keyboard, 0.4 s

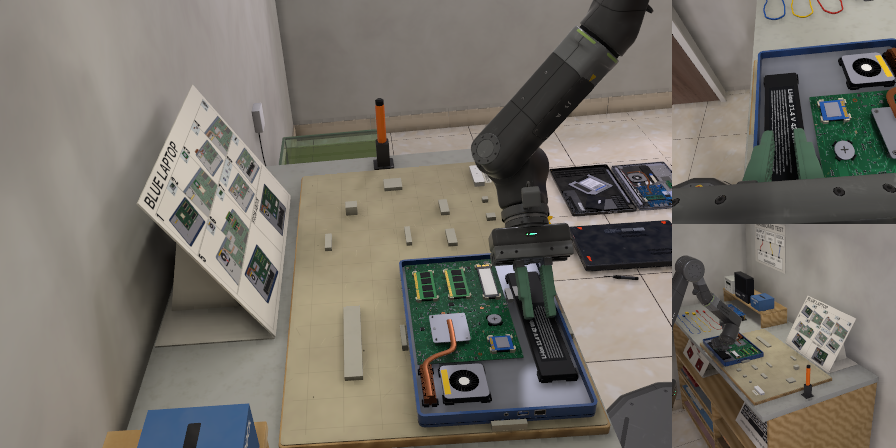R 228 670 745, 0 64 -77, -100 0 0, 20. Base. Camera 724, -5 55 83, 100 10 0

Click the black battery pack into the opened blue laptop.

> a1 r55 w2 j2
